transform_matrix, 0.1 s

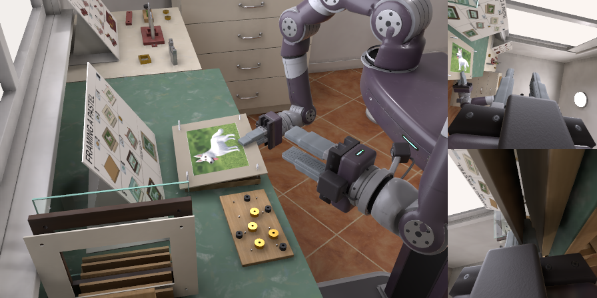R 382 -289 49, 92 39 -9, -10 0 -100, 8. L 422 140 375, 52 -86 1, -1 1 100, 30. Base. Camera 651 644 792, -17 -77 -62, -98 21 1
right matrix: 0.388 -0.097 0.916 0.382 -0.921 0.000 0.390 -0.289 -0.038 -0.995 -0.089 0.049; gripper: 0.008
left matrix: 0.856 -0.006 0.516 0.422 0.516 0.005 -0.856 0.140 0.002 1.000 0.007 0.375; gripper: 0.030
base: 0.000 0.000 0.000

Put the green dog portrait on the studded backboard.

right matrix: 0.389 -0.089 0.917 0.381 -0.920 0.002 0.391 -0.288 -0.037 -0.996 -0.082 0.049; gripper: 0.023
left matrix: 0.831 -0.054 0.554 0.431 0.548 -0.090 -0.831 0.137 0.094 0.995 -0.045 0.362
